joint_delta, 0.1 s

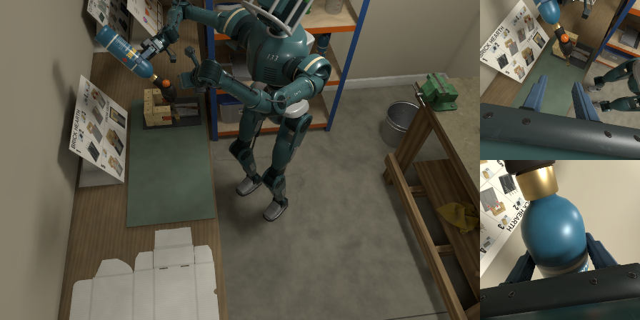R joints 68 77 -55 127 29 -42 -69, 545 -281 422, 98 20 -9, -6 66 75, 72. L joints 105 10 -39 43 99 -112 -61, 531 50 537, -8 -67 -74, -93 31 -18, 41. Torso joints 474. Base. Camera 1103 895 1478, -42 -42 -80, -73 68 2

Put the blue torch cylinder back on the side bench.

R515580481501669523369482 L498501501504501500502500 B500500500
